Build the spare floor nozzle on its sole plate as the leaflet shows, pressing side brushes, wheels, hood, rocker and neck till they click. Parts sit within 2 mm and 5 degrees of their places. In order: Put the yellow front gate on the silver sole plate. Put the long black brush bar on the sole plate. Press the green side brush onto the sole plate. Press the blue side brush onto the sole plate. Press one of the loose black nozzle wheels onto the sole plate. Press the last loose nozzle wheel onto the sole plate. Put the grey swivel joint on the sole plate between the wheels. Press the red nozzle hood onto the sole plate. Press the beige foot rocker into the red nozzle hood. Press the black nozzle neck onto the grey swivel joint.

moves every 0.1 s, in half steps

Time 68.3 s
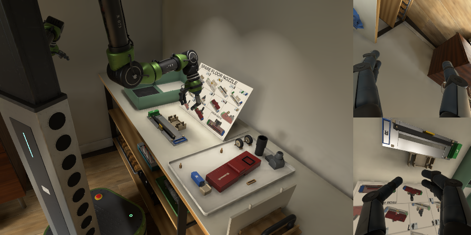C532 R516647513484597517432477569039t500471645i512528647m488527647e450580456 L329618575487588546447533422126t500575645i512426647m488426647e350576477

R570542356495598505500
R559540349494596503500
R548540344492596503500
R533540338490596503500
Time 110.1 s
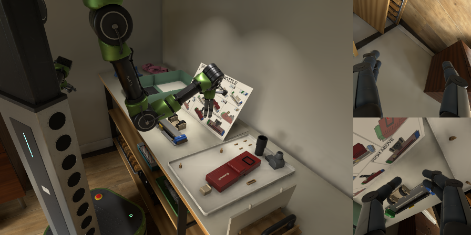C532 R537651507499600497494497400043t500469646i512529647m488530647e463627458 L329668575487588546447533422126t500575645i512426647m488426647e350626478

R633500392500560498500
R635500392500560498500
R635498394500558498500
R635498394499558496500
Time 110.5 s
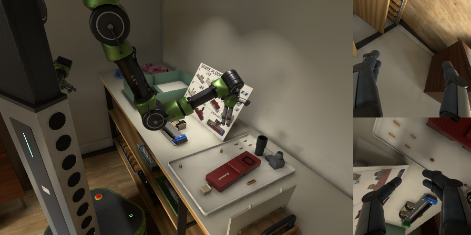C532 R562651487498600498457498410043t500469646i512529647m488530647e474624456 L329668575487588546447533422126t500575645i512426647m488426647e350626478

R635498394499560496500
R635498394499560496500
R633498394501560496500
R631498394499558496500
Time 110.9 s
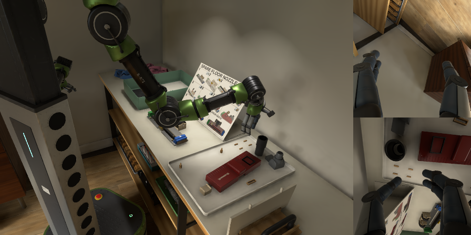C532 R585651470498600500430498429043t500469646i512529647m488530647e488619453 L329668575487588546447533422126t500575645i512426647m488426647e350626478

R622498401499554496500
R611498411499548496500
R595504425499542496500
R580508435499536496500
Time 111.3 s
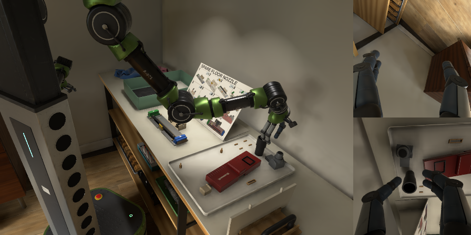C532 R603652455499600500413499451043t500469646i512529647m488530647e501610448 L329668575487588546447533422126t500575645i512426647m488426647e350626478

R562514452499528496500
R546518464500520498500
R527522478498512498500
R513522488498508498500
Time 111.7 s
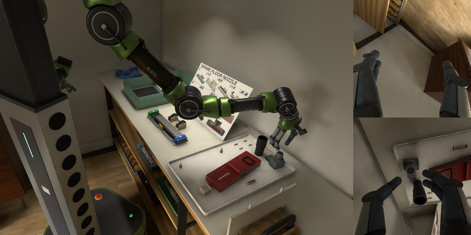C532 R611655449499600500408499461043t500469646i512529647m488530647e508604446 L329668575487588546447533422126t500575645i512426647m488426647e350626478

R503518496
R498514498
R498508500
hold
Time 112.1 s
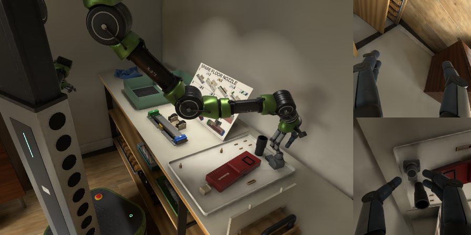C532 R611658449500600499407500462043t500469646i512529647m488530647e508604446 L329668575487588546447533422126t500575645i512426647m488426647e350626478

hold
hold
R498522498502502500500
R497544496502504500500
R497556496
